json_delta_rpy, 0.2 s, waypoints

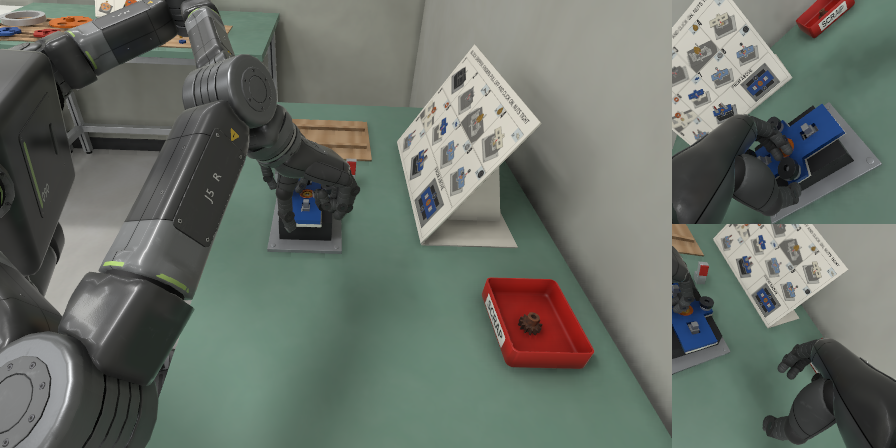R 482 -210 187, 0 0 -100, 96 28 0, 56, tips 15 12 125, 24 82 125, 6 82 125, -10 40 66, -21 39 59. L 478 24 88, 0 0 -100, -97 24 0, 36, tips 15 -21 124, 24 -72 125, 6 -72 125, -10 -40 66, -21 -39 59. Base. Camera 378 -688 557, 22 76 -62, 97 -24 4

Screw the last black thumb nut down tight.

{"right": {"position": {"x": -0.2, "y": 0.6, "z": 0.3}, "rotation": {"roll": -0.1, "pitch": 0.0, "yaw": 0.0}, "thumb": {"thumb_x": -0.1, "thumb_y": -0.1, "thumb_z": 0.0}, "index": {"index_x": 0.0, "index_y": 0.4, "index_z": -0.1}, "middle": {"middle_x": 0.0, "middle_y": 0.1, "middle_z": 0.0}, "ring": {"ring_x": -0.1, "ring_y": -0.1, "ring_z": -0.1}, "little": {"little_x": 0.3, "little_y": 0.0, "little_z": 0.1}}, "left": {"position": {"x": -0.1, "y": 0.6, "z": 0.1}, "rotation": {"roll": -0.1, "pitch": 0.0, "yaw": 0.0}, "grip": 0.29, "thumb": {"thumb_x": 0.0, "thumb_y": -5.0, "thumb_z": 0.0}, "index": {"index_x": 0.0, "index_y": 5.0, "index_z": 0.0}, "middle": {"middle_x": 0.0, "middle_y": 5.0, "middle_z": 0.0}, "ring": {"ring_x": -0.1, "ring_y": -0.1, "ring_z": -0.3}, "little": {"little_x": 0.6, "little_y": 0.2, "little_z": -0.5}}, "base": {"forward": -0.2, "left": -0.1, "turn_left": 0.0}}
